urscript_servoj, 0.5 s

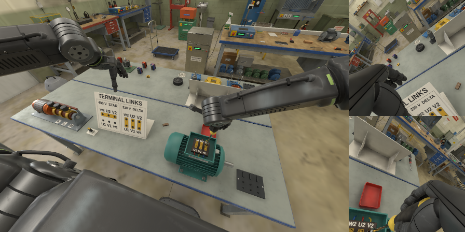R joints 120 12 -124 119 74 -76 134, 453 -40 392, -1 0 -100, 89 -46 -1, 21, tips 13 21 104, 18 53 105, 3 57 105, -10 50 102, -23 52 92. L joints 8 109 4 125 83 -64 53, 444 369 528, 0 0 -100, -98 -21 0, 81, tips 13 10 103, 18 -89 104, 3 -90 105, -11 -90 102, -24 -88 86. Torso joints 937. Base. Camera 127 27 803, 61 21 -77, 33 -94 0
servoj([2.0979, 0.2047, -2.1713, 2.0790, 1.3002, -1.3322, 2.3382]) # right
rq_move(190) # right
set_thumb([0.013, 0.021, 0.104]) # right
set_index([0.018, 0.053, 0.105]) # right
set_middle([0.003, 0.057, 0.105]) # right
set_ring([-0.010, 0.050, 0.102]) # right
set_little([-0.023, 0.052, 0.092]) # right
servoj([0.1327, 1.9058, 0.0659, 2.1760, 1.4562, -1.1148, 0.9241]) # left
rq_move(0) # left
set_thumb([0.013, 0.010, 0.103]) # left
set_index([0.018, -0.089, 0.104]) # left
set_middle([0.003, -0.090, 0.105]) # left
set_ring([-0.011, -0.090, 0.102]) # left
set_little([-0.024, -0.088, 0.086]) # left
set_torso([0.937])
set_base([0.000, 0.000, 0.0000])

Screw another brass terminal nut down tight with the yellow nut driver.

servoj([2.1429, 0.1426, -2.2094, 2.0409, 1.4006, -1.3195, 2.4274]) # right
rq_move(237) # right
set_thumb([0.014, 0.048, 0.094]) # right
set_index([0.017, 0.042, 0.101]) # right
set_middle([0.005, 0.043, 0.099]) # right
set_ring([-0.011, 0.048, 0.101]) # right
set_little([-0.023, 0.053, 0.092]) # right
servoj([0.1303, 1.9092, 0.0713, 2.1745, 1.4610, -1.1155, 0.9236]) # left
set_torso([0.935])
set_base([0.000, 0.000, 0.0001])
